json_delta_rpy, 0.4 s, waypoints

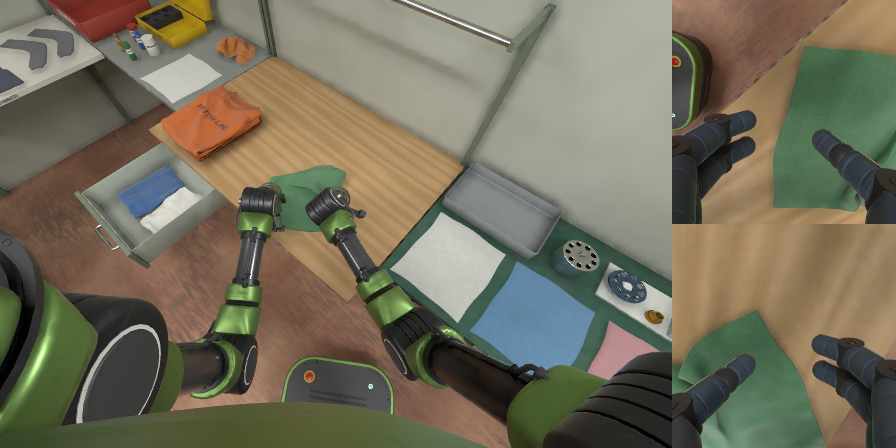R 565 71 912, 9 -1 -100, -97 20 -9, 44, tips 0 -31 146, 12 30 147, -12 30 147. L 555 257 912, 9 -1 -100, 98 20 9, 44, tips 0 31 146, 12 -30 147, -12 -30 147. Base. Head 8 60. Camera 100 11 1719, 49 7 -87, 14 -99 0

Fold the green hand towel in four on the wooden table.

{"right": {"position": {"x": 47.5, "y": 11.9, "z": -25.0}, "rotation": {"roll": -0.4, "pitch": 1.4, "yaw": 3.1}, "grip": 0.37, "thumb": {"thumb_x": 0.0, "thumb_y": -0.7, "thumb_z": 0.0}, "index": {"index_x": 0.0, "index_y": 1.1, "index_z": 0.0}, "middle": {"middle_x": 0.0, "middle_y": 0.9, "middle_z": 0.0}}, "left": {"position": {"x": 32.0, "y": 26.5, "z": -25.1}, "rotation": {"roll": 1.4, "pitch": 1.3, "yaw": 2.8}, "grip": 0.37, "thumb": {"thumb_x": 0.0, "thumb_y": 1.2, "thumb_z": 0.0}, "index": {"index_x": 0.0, "index_y": -1.3, "index_z": 0.0}, "middle": {"middle_x": 0.0, "middle_y": -1.6, "middle_z": 0.0}}, "base": {"forward": 0.0, "left": -0.1, "turn_left": 0.0}, "head": {"pan": -0.1, "tilt": 0.0}}
